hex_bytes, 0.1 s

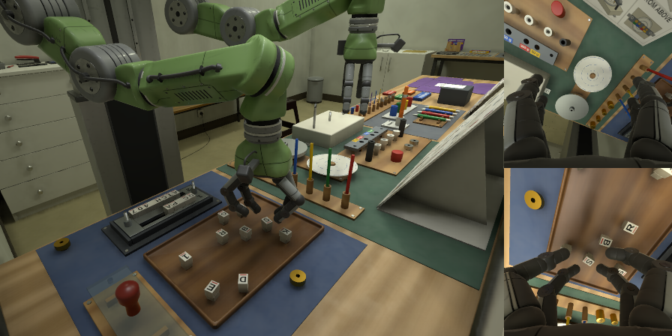R 13 314 430, 0 100 0, -94 1 34, 46, tips 18 -31 131, 18 31 130, -18 21 147, -18 -21 147. L 242 177 697, 0 100 0, -26 0 -97, 126, tips 18 74 147, 18 -74 147, -18 -74 147, -18 74 147. Base. Camera 1172, -1 45 89, 100 3 0

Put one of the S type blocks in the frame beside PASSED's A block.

7FF8297F77F880BA07A31800800800800800800800800800800800800800800800800800800000800800800800800800800800800800800800800800800
